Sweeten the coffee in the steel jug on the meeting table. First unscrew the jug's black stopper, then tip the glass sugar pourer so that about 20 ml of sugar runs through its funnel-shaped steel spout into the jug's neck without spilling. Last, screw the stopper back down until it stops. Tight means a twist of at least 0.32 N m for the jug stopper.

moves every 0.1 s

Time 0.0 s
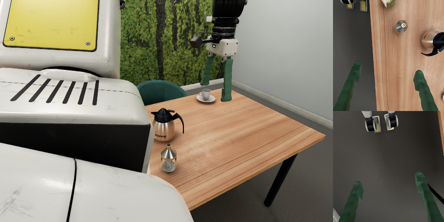C531 R569568253500600500471500596124e579487182 L541567386500600500471500596124e471480362

hold
L499501502500503500500
L497503504500507500500
L493505509500515500500
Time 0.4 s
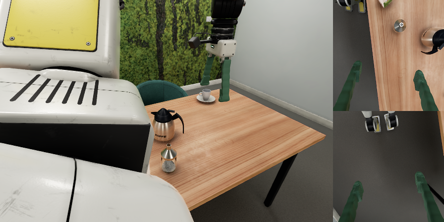C531 R569569253500600500471500596124e579487182 L540568388500600500478500598124e471480363

L490508514500524500500
L487512519500531500500
L484514522500537500500
L483515524500540500500
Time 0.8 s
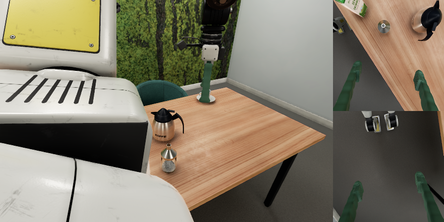C531 R569569253500600500471500596124e579487182 L534573396500600499527501596124e468481364

L483514524501541500500
L483514524501541500500
L483514524501541500500
L483515524500541500500
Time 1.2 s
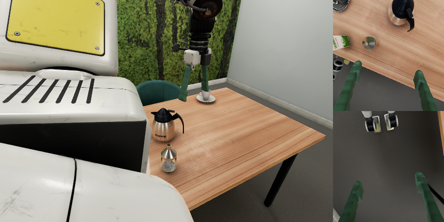C531 R569568253500600500471500596124e579487182 L527579406500600500577500563124e466482364

L483515524500541500500
L483515524501540500500
L483515523501540500500
L482514523501541500500e504499499
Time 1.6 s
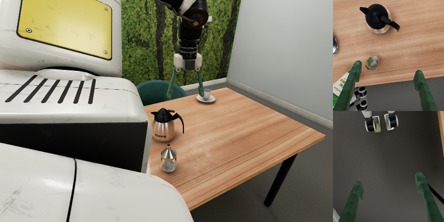C531 R569568253500600500471500596124e579487182 L519586417500600500600500508124e467483365

L483514524500541500500e506500500
L483514524500541500500e506502502
L483515524501541499500e506503503
L483515524501541499500
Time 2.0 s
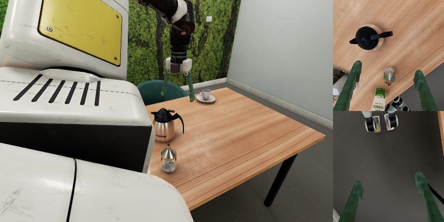C531 R569569253500600500471500596124e579487182 L512592427500600499586500449124e470484366

L483515524501541500500
L483514524501541500500
L483515524500540500500
L483515524500540500500
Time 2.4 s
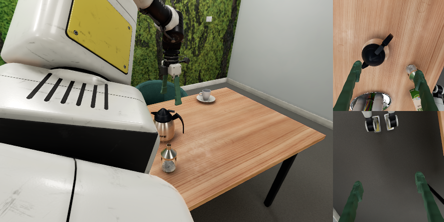C531 R569569253500600500471500596124e579487182 L505597436500600499548500412124e474487369

L483515524501541500500
L484514522501538499500
L486512519500533499500
L489509515500526500500
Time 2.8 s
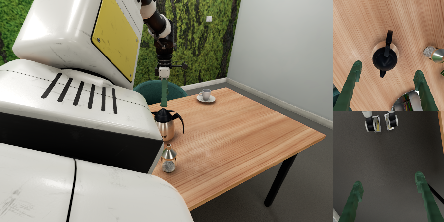C531 R569568253500600500471500596124e579487182 L498604446500600499489499401124e478493372

L493506510501517500500
L496503505501509500500
hold
hold
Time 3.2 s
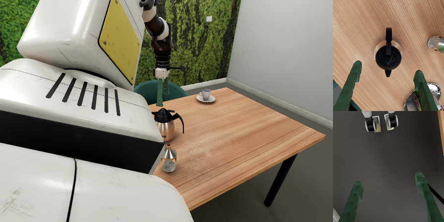C531 R569569253500600500471500596124e579487182 L496605448500600500477500403124e478495374

hold
L500503501500502500464
L500507501500505500500
L499513501500508500500
L499517501500510500500
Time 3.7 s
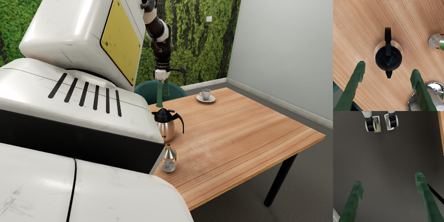C531 R569569253500600500471500596124e579487182 L496607448500600500472500404109e479496375

L498519501500509500500
L499518500500506500500
L499517500500503500500
L500515500
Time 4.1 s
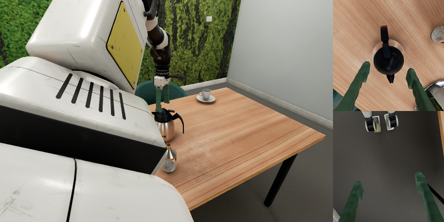C531 R569569253500600500471500596124e579487182 L495616449500600500461500408088e480500377

L501514500
L500514500
L500511500
L500506500
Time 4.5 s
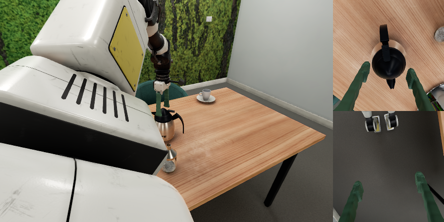C531 R569569253500600500471500596124e579487182 L496622449500600500461500408088e480503379

L500502500
hold
L500500500
hold
L500501500500500500482
L500502500500501500500
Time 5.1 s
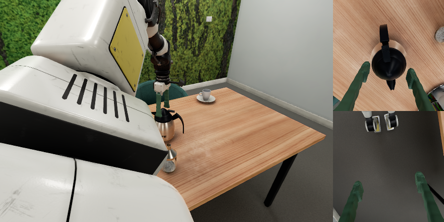C531 R569569253500600500471500596124e579487182 L496622449500600500461500408088e480504379

L500503499
L500503499500501500500
L500503500500501500500
L500502500500501500500
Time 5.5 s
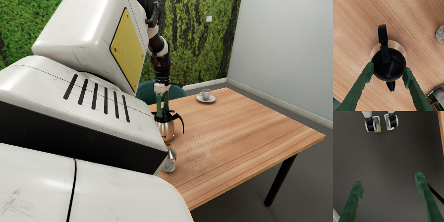C531 R569569253500600500471500596124e579487182 L496624448500600500459500409070e481504379

hold
hold
L500500500500500500483
hold
hold
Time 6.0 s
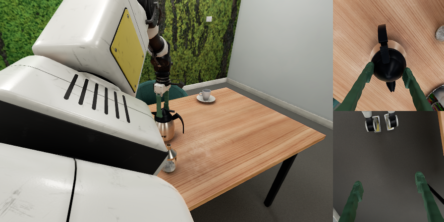C531 R569569253500600500471500596124e579487182 L496624448500600500459500409069e481504379

hold
hold
hold
hold
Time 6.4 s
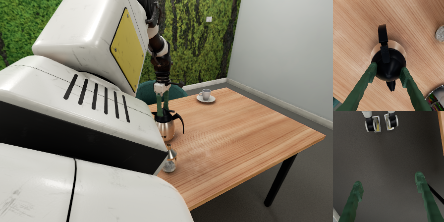C531 R569569253500600500471500596124e579487182 L496623449500600500459500409056e481504379

hold
L500505500500500500492
L500508500500500500490
L500512500500500500490
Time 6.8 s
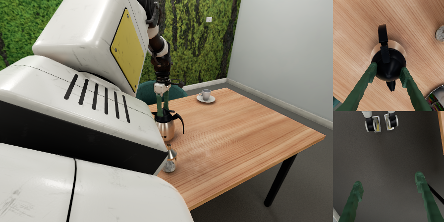C531 R569569254500600500471500596124e579487182 L496623449500600500459500409055e481505380

L500516500
L500519500
L500521500
L500521500500499500500
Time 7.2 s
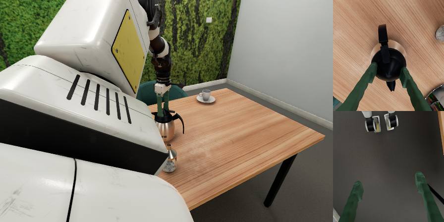C531 R569569254500600500471500596124e579487183 L496623450499600500459500409055e482506381

hold
L499521500500497499500
L499521500500496499500
L499521500500496500500
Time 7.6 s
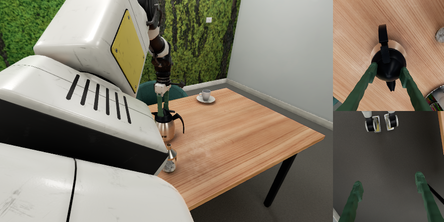C531 R569569254500600500471500596124e579487183 L496623450499600500461500408054e481506381

L499521500500496500500
L498521500500495499500
L498521500500494499500
L497521500500494500500
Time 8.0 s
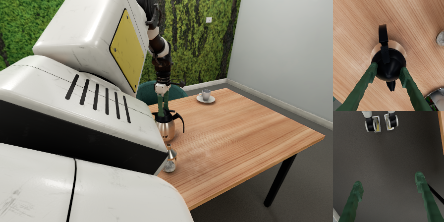C531 R569569254500600500471500596124e579487183 L496623450500600500467500406054e481506381

L498521499500494500500
L497521499500493500500
L497521499499492500500
L497522500499492500500
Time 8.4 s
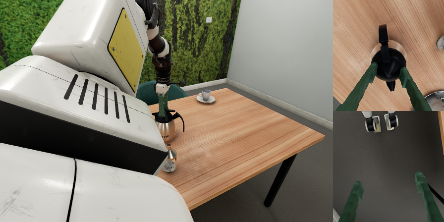C531 R569569254500600500471500596124e579487183 L496623450500600501473501404053e480506381

L497522500499491500490
L497522499499489500500
L497522499499489500500
L497522499499492500500
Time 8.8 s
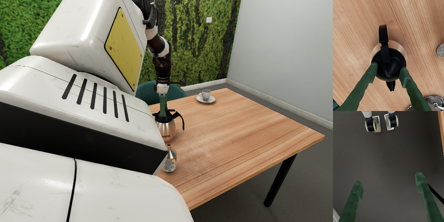C531 R569569254500600500471500596124e579487183 L497623450500600501487501401053e479506381

hold
hold
hold
hold
